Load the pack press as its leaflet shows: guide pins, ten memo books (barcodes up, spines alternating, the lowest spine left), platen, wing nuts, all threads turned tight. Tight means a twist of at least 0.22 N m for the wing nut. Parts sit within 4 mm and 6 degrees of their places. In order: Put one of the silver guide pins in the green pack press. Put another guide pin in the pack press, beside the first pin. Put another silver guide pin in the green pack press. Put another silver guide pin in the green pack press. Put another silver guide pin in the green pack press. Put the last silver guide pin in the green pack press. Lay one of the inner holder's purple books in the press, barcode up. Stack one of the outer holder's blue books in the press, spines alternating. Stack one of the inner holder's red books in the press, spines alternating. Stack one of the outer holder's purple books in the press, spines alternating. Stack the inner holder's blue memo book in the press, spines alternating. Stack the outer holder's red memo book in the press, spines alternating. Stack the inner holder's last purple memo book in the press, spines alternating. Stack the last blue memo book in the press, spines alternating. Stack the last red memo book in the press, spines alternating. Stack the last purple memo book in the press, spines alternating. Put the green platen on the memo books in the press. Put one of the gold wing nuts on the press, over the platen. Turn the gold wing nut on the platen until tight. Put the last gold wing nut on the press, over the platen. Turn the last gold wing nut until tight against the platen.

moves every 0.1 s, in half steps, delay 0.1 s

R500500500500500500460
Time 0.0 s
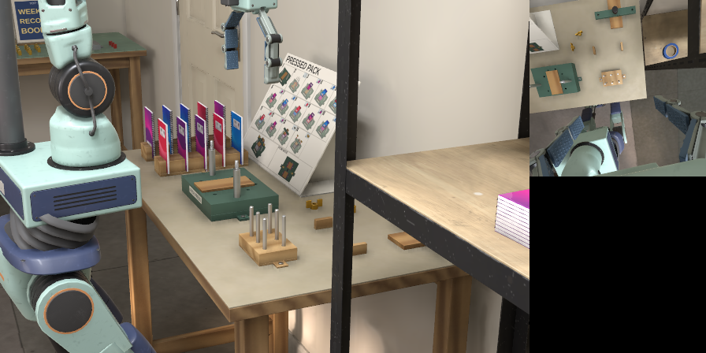C518 R493570619499600500551501414138e407488625

R499520509500502500460
R500552521500504500460
R501578531500506500460
R502592536500508500460
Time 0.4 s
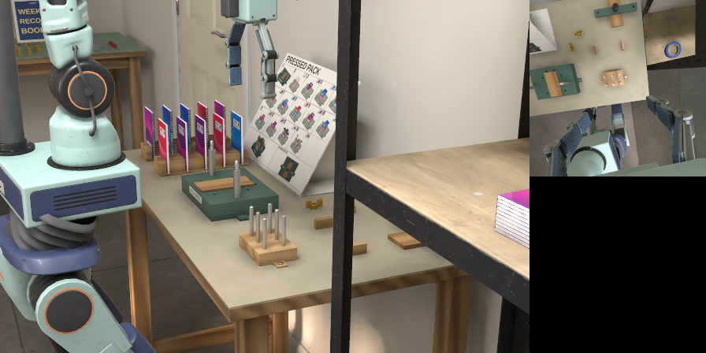C518 R493577622499600500549501413109e408488625

R501598538501508498460
R500596537499508497460
R499596534499508497460
R500602532501508498466
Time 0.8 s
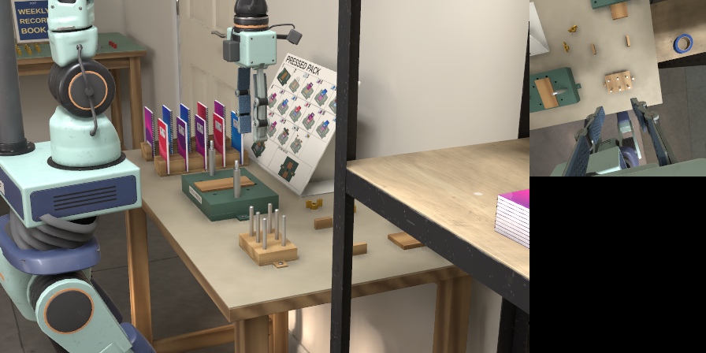C518 R493602631500600499543500410044e418487630

R501602526501506498500
R499600518500504500500
R498592511
R500578504501502498500
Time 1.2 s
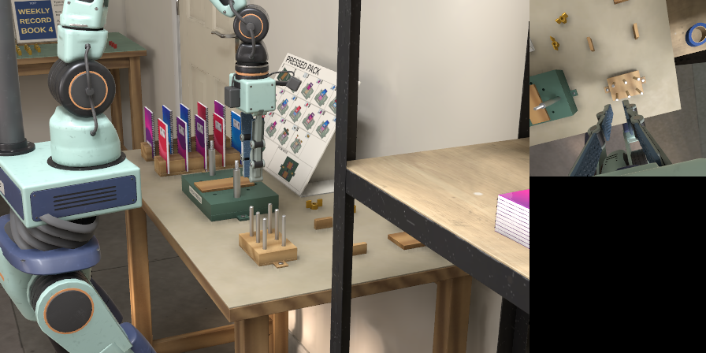C518 R493622635499600500539500408024e430489636

R500550500
R500520500
R500502500
hold
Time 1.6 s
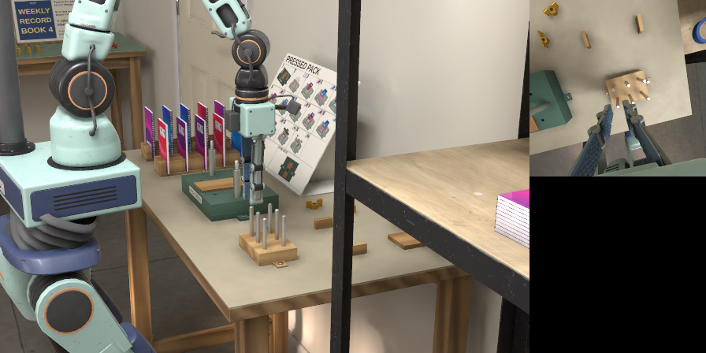C518 R494631636500600500539500408024e440492641

hold
R498510499
R495528497
R495540497
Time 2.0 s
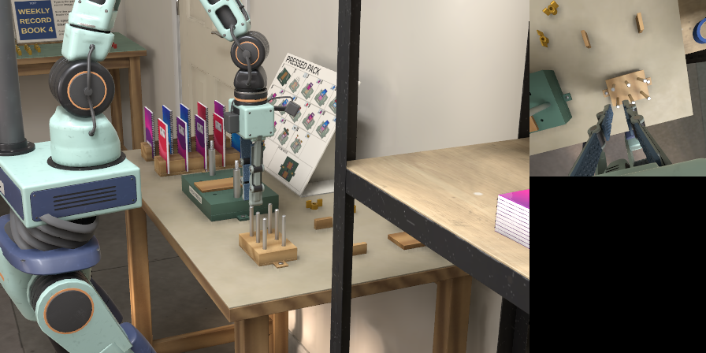C518 R493632635500600500539500408024e441492641

R497542498
R500528500
R500512500
hold
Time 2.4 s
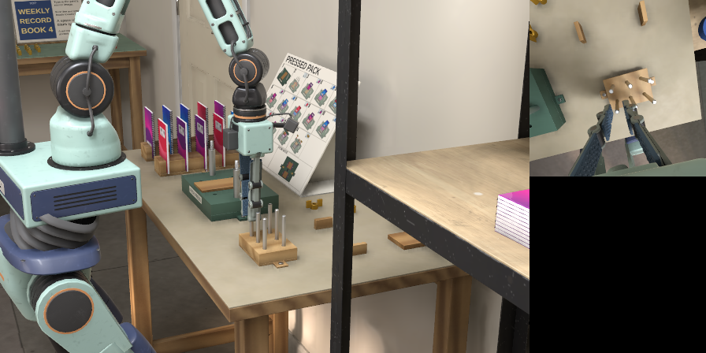C518 R493640635500600500539500408024e448495642

hold
R500498500500500500475
hold
hold
hold
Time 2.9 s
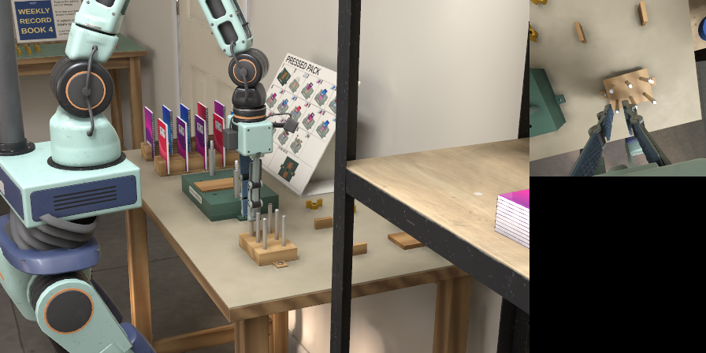C518 R493640635500600500539500408019e448495642

hold
hold
hold
R500480500
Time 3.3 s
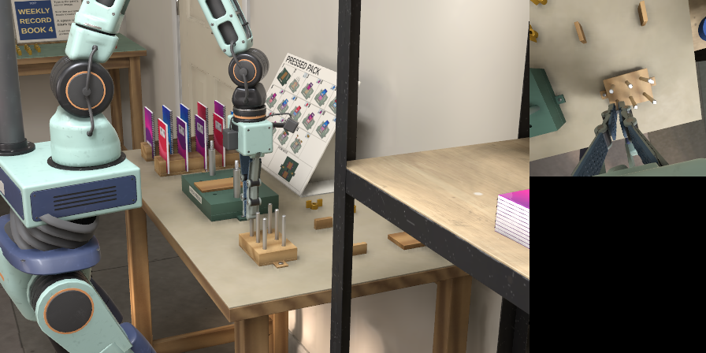C518 R493640635500600500539500408006e448495642

R501446503
R502422517
R504420541
R505442568
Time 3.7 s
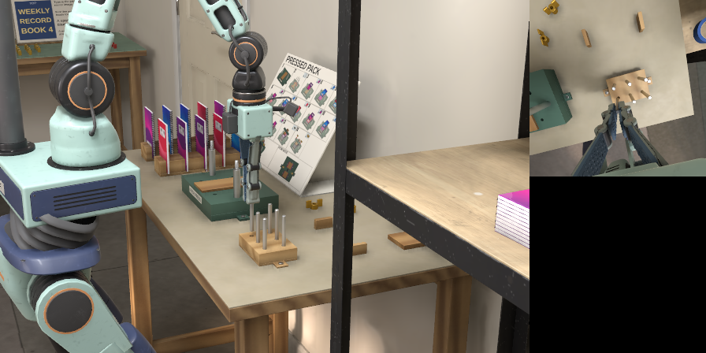C518 R493629637500600501539500408006e438491640

R507472592
R507494603
R509500609
R504502609503500499500
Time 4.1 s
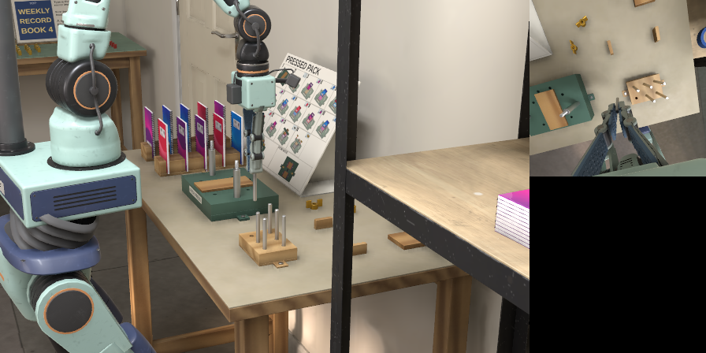C518 R494621658500600499539499408006e434490644

R503502606
R502500605
R496500606
R487500606
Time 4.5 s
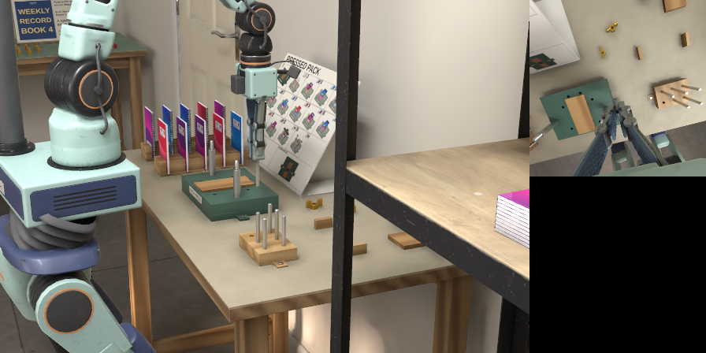C518 R495621678500600499539499408006e437492651

R483500606
R481500605
R480502602
R482516582
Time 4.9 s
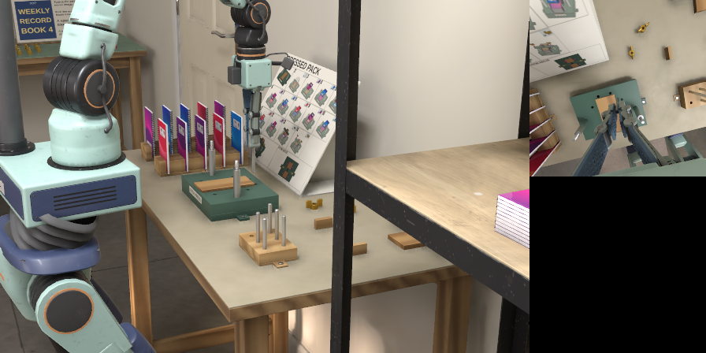C518 R492621701500600499539499408006e438495661

R489538551
R496538523
hold
hold
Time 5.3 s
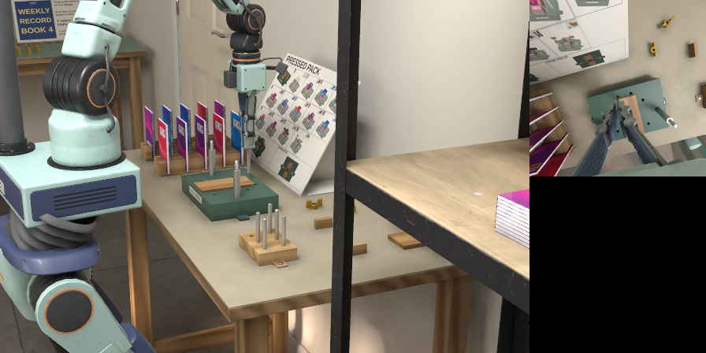C518 R489628714500600499539499408006e441500669

hold
R501502498
R501504498
R502506497
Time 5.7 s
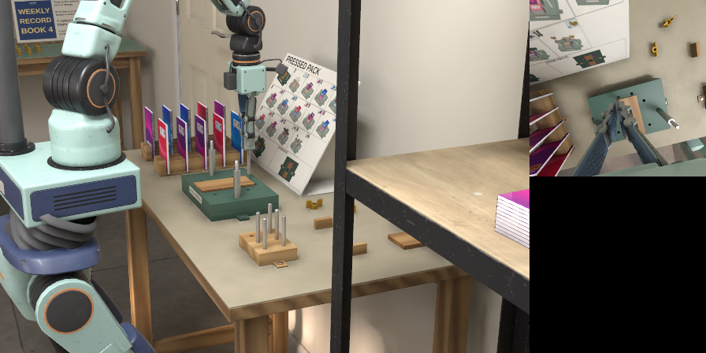C518 R489628714500600500539500408006e441500669

R502508497
R501510498
R500512500
R498514499
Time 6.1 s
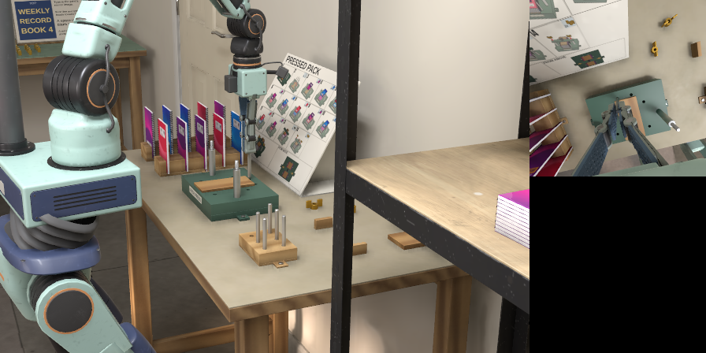C518 R489630713500600500539500408006e442501670

R498518499
R500524500
R500528500
R501526498
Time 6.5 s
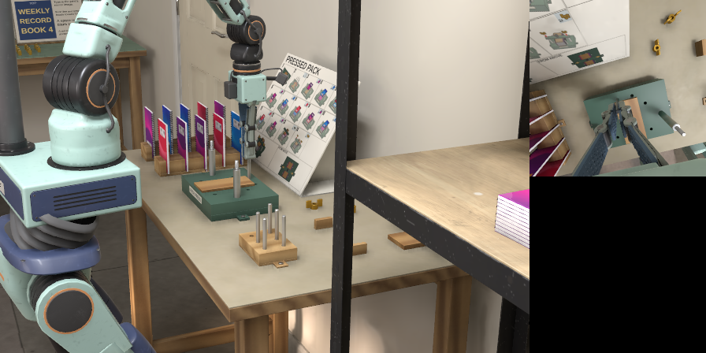C518 R489634713500600500539500408006e444503673

R501514498
hold
R498504499498500499500
hold
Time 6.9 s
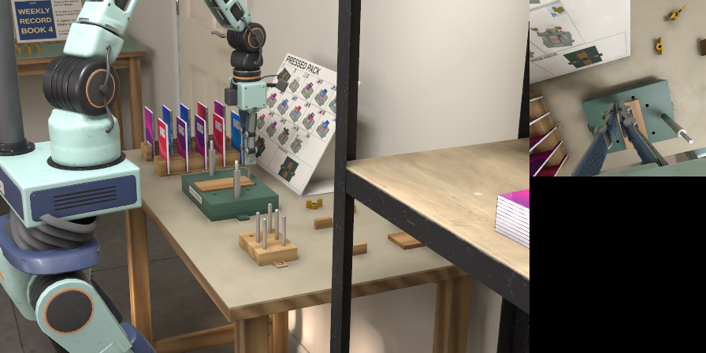C518 R489637713500600500539500408006e444503673

hold
R501504498500500500517
hold
hold
